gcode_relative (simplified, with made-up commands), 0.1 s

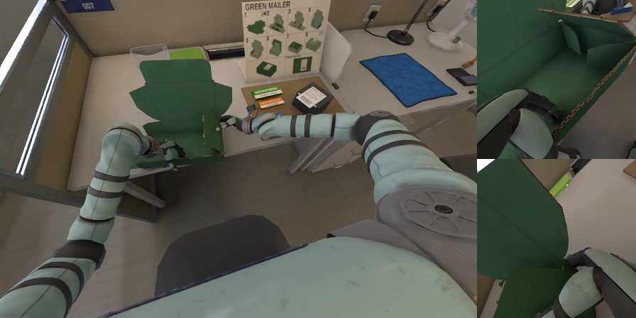R 541 -66 68, -1 100 -8, 87 -3 -49, 81, tips 15 -12 103, 18 91 104, 3 90 105. L 444 89 23, -41 -22 -88, -87 37 32, 46, tips 13 -7 104, 18 -67 105, 4 -64 103. Base. Head -16 53. Camera 150 -23 553, 42 -17 -89, -28 -96 5

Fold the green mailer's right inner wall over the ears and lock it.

T1 G91 G1 X-1.2 Y3.2 Z-2.8 A-1.6 B-2.6 C-0.1 S80.6
T2 G91 G1 X0.0 Y0.0 Z0.0 A0.0 B0.0 C0.0 S46.9
